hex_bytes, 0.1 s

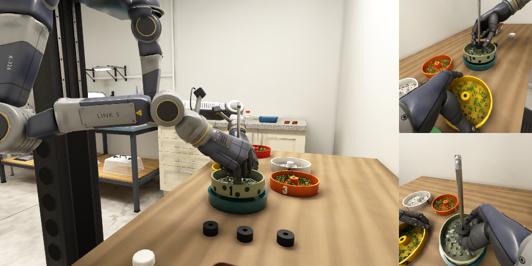R 91 187 569, 22 81 54, 92 0 -39, 16, tips 15 25 125, 15 68 126, 6 43 75, -10 40 66, -21 39 59. L 102 246 761, -39 88 -26, -54 1 84, 96, tips 14 29 114, 22 -121 117, 4 -119 118, -12 -116 116, -28 -109 98. Base. Camera 268, 0 16 99, 100 1 0

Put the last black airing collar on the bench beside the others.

800800800800800800FFF8008008008008008008008008008008008008008008008117FF7DF80080080000080A8167D87FB7ED7DB8007E37DF8007DE7E27FA7E07DA800800800
